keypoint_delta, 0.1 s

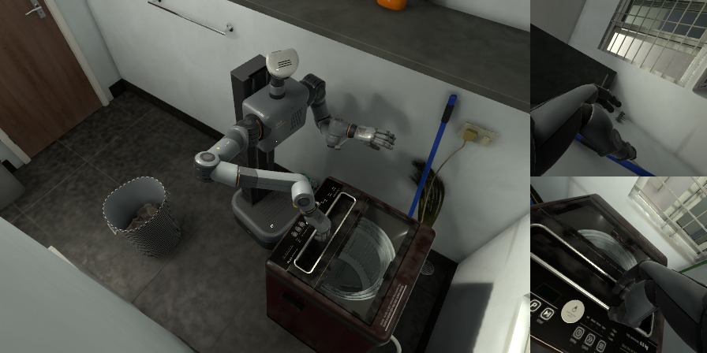R 187 1191 561, -13 99 9, 81 16 -56, 25, tips 17 26 123, 25 67 124, 6 67 124, -14 68 121. L 505 1120 916, 86 44 -24, -28 82 50, 78, tips 17 0 124, 28 -94 125, 6 -94 125, -17 -94 121. Base. Camera 2237, -1 83 56, 100 1 0

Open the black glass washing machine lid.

R500501498496500504504502499t500500500i500500500m500499500r500500500 L500501497499503504502496499t500500500i500500500m500500500r500499500 B501500498
